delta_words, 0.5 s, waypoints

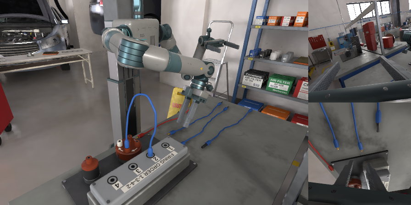R 134 450 719, -35 89 -31, 42 -15 -90, 42. L 461 194 1172, 36 7 -93, -93 10 -35, 128. Base. Camera 573, 0 44 90, 100 -1 0

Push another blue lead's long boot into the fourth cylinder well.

R right 146 down 45 away 17 tipnear 2 ccw 17 tipleft 18 L right 1 away 1 tipaway 0 B500500500
